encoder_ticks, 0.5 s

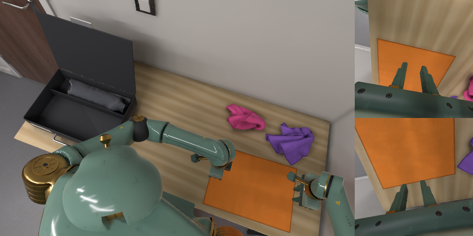R joints 115 94 -125 110 -123 89 -102, 345 -501 906, 0 1 -100, 100 5 0, 30. L joints 68 -17 -82 82 97 -114 44, 327 -193 907, -1 -14 -99, 100 5 -1, 30. Torso joints 330. Base. Camera 76 -100 1838, 39 13 -91, 36 -93 2
3357,3119,631,3297,650,3058,885,30,2823,1854,1118,2977,3151,748,2549,30,330,0,0,2048

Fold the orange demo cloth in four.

3341,3113,614,3271,662,3014,885,30,2794,1843,1124,2952,3112,756,2524,30,330,0,0,2048
